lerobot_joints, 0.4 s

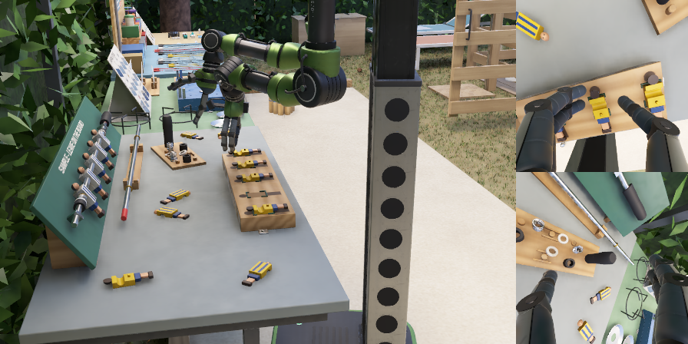R joints 14 -4 104 13 -94 12, 541 -301 996, 70 -12 -71, 60 -45 66, 126, tips 0 -75 146, 12 74 147, -12 74 147. L joints -43 -6 99 28 -69 119, 348 -67 930, 11 6 -99, -12 -99 -7, 45, tips 0 32 146, 12 -30 147, -12 -31 147. Torso joints 810. Base. Camera 50 1741 1514, 11 -93 -35, -99 -11 -3
{"right_j1.pos": 13.9, "right_j2.pos": -3.8, "right_j3.pos": 104.4, "right_j4.pos": 13.4, "right_j5.pos": -94.5, "right_j6.pos": 12.4, "right_grip.pos": 100, "right_thumb_x.pos": 0.0, "right_thumb_y.pos": -74.9, "right_thumb_z.pos": 145.6, "right_index_x.pos": 11.5, "right_index_y.pos": 73.7, "right_index_z.pos": 146.7, "right_middle_x.pos": -11.5, "right_middle_y.pos": 73.7, "right_middle_z.pos": 146.7, "left_j1.pos": -42.5, "left_j2.pos": -6.3, "left_j3.pos": 99.4, "left_j4.pos": 27.5, "left_j5.pos": -68.7, "left_j6.pos": 119.0, "left_grip.pos": 36, "left_thumb_x.pos": 0.0, "left_thumb_y.pos": 31.6, "left_thumb_z.pos": 145.9, "left_index_x.pos": 11.5, "left_index_y.pos": -30.5, "left_index_z.pos": 146.9, "left_middle_x.pos": -11.5, "left_middle_y.pos": -31.3, "left_middle_z.pos": 146.6, "t1.pos": 810.5, "forward.pos": 0.0, "left.pos": 0.0, "turn_left.pos": 0.0}

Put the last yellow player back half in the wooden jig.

{"right_j1.pos": 13.8, "right_j2.pos": -3.8, "right_j3.pos": 104.4, "right_j4.pos": 13.4, "right_j5.pos": -94.5, "right_j6.pos": 12.4, "right_grip.pos": 100, "right_thumb_x.pos": 0.0, "right_thumb_y.pos": -74.8, "right_thumb_z.pos": 145.6, "right_index_x.pos": 11.5, "right_index_y.pos": 73.6, "right_index_z.pos": 146.8, "right_middle_x.pos": -11.5, "right_middle_y.pos": 73.6, "right_middle_z.pos": 146.8, "left_j1.pos": -24.2, "left_j2.pos": -10.1, "left_j3.pos": 103.2, "left_j4.pos": 26.5, "left_j5.pos": -93.0, "left_j6.pos": 77.2, "left_grip.pos": 36, "left_thumb_x.pos": 0.0, "left_thumb_y.pos": 31.8, "left_thumb_z.pos": 145.9, "left_index_x.pos": 11.5, "left_index_y.pos": -30.7, "left_index_z.pos": 146.9, "left_middle_x.pos": -11.5, "left_middle_y.pos": -32.1, "left_middle_z.pos": 146.6, "t1.pos": 810.5, "forward.pos": 0.1, "left.pos": 0.1, "turn_left.pos": 0.0}
